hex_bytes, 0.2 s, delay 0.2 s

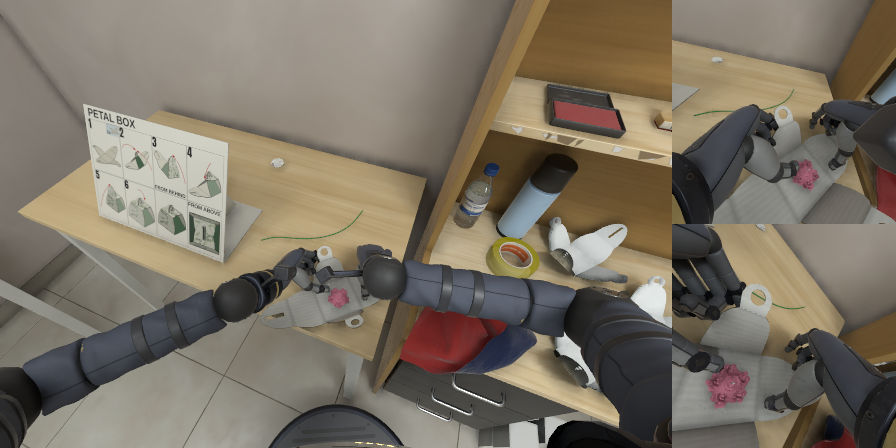R 66 636 337, 0 100 0, 0 0 100, 55, tips 15 -1 124, 15 94 125, 7 43 74, -10 40 65, -21 39 59. L -27 602 323, 72 70 4, 5 1 -100, 30, tips 15 -16 124, 15 -78 126, 6 -43 74, -10 -40 66, -21 -39 59. Base. Head -3 52. Camera 652, 0 79 62, 100 0 0

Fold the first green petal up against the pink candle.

8008008008008008006EF800800800800800800800800800800800800800800800800800800800800800EFC7F98227FE7FA7DE7FD80080080D800803810800800806800800800800800
